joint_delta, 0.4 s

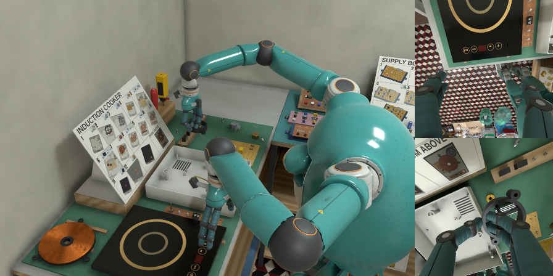R joints 105 57 -89 77 -75 84 -25, 560 -225 156, 0 -1 -100, -42 -91 1, 2, tips 0 -9 145, 12 10 146, -12 10 146. L joints 91 93 -64 128 -72 90 -48, 346 289 198, 0 -1 -100, -26 -96 1, 126, tips 0 75 145, 12 -74 147, -12 -74 147. Torso joints 470. Base. Camera 205 1040 976, 19 -81 -55, -97 -23 1

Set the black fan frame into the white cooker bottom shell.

R534351489370518513542498t500509496i500492497m500491496 L502501502501502501501500 B500500500
